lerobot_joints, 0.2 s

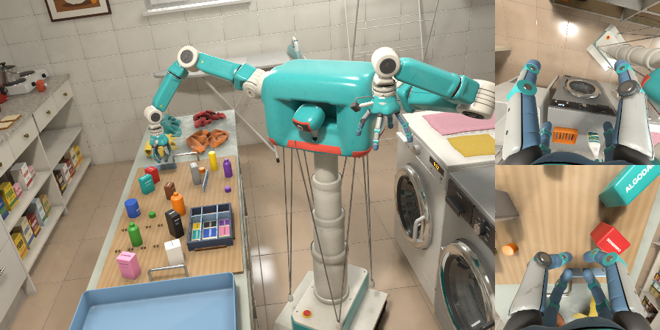R joints -22 113 -33 87 -50 41 -110, 214 -705 112, 2 0 -100, -19 -98 0, 27, tips 0 -20 123, 21 0 123, 0 20 123, -20 0 123. L joints 74 80 -32 120 -63 115 -25, 327 322 422, 0 0 -100, 0 -100 0, 126, tips 0 73 123, 73 0 123, 0 -73 123, -73 0 123. Torso joints 568. Base. Camera 1483 644 996, -72 -50 -47, -51 85 -12
{"right_j1.pos": -21.7, "right_j2.pos": 113.3, "right_j3.pos": -32.9, "right_j4.pos": 86.9, "right_j5.pos": -50.0, "right_j6.pos": 41.5, "right_j7.pos": -109.9, "right_grip.pos": 21, "right_thumb_x.pos": 0.0, "right_thumb_y.pos": -20.1, "right_thumb_z.pos": 123.0, "right_index_x.pos": 20.8, "right_index_y.pos": 0.0, "right_index_z.pos": 122.9, "right_middle_x.pos": 0.0, "right_middle_y.pos": 20.3, "right_middle_z.pos": 122.9, "right_ring_x.pos": -20.2, "right_ring_y.pos": 0.0, "right_ring_z.pos": 123.4, "left_j1.pos": 74.1, "left_j2.pos": 80.2, "left_j3.pos": -32.5, "left_j4.pos": 120.2, "left_j5.pos": -62.8, "left_j6.pos": 115.2, "left_j7.pos": -24.8, "left_grip.pos": 100, "left_thumb_x.pos": 0.0, "left_thumb_y.pos": 72.7, "left_thumb_z.pos": 123.1, "left_index_x.pos": 72.8, "left_index_y.pos": 0.0, "left_index_z.pos": 123.1, "left_middle_x.pos": 0.0, "left_middle_y.pos": -72.8, "left_middle_z.pos": 123.1, "left_ring_x.pos": -72.8, "left_ring_y.pos": 0.0, "left_ring_z.pos": 123.1, "t1.pos": 567.7, "forward.pos": 0.0, "left.pos": 0.0, "turn_left.pos": 0.0}

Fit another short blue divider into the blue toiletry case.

{"right_j1.pos": -20.9, "right_j2.pos": 108.3, "right_j3.pos": -34.7, "right_j4.pos": 76.0, "right_j5.pos": -46.1, "right_j6.pos": 46.1, "right_j7.pos": -120.5, "right_grip.pos": 21, "right_thumb_x.pos": 0.0, "right_thumb_y.pos": -20.1, "right_thumb_z.pos": 123.0, "right_index_x.pos": 21.0, "right_index_y.pos": 0.0, "right_index_z.pos": 122.7, "right_middle_x.pos": 0.0, "right_middle_y.pos": 20.4, "right_middle_z.pos": 122.8, "right_ring_x.pos": -20.6, "right_ring_y.pos": 0.0, "right_ring_z.pos": 123.4, "left_j1.pos": 74.1, "left_j2.pos": 80.2, "left_j3.pos": -32.5, "left_j4.pos": 120.2, "left_j5.pos": -62.8, "left_j6.pos": 115.2, "left_j7.pos": -24.8, "left_grip.pos": 100, "left_thumb_x.pos": 0.0, "left_thumb_y.pos": 72.7, "left_thumb_z.pos": 123.1, "left_index_x.pos": 72.8, "left_index_y.pos": 0.0, "left_index_z.pos": 123.1, "left_middle_x.pos": 0.0, "left_middle_y.pos": -72.8, "left_middle_z.pos": 123.1, "left_ring_x.pos": -72.8, "left_ring_y.pos": 0.0, "left_ring_z.pos": 123.1, "t1.pos": 567.7, "forward.pos": 0.0, "left.pos": 0.0, "turn_left.pos": 0.0}
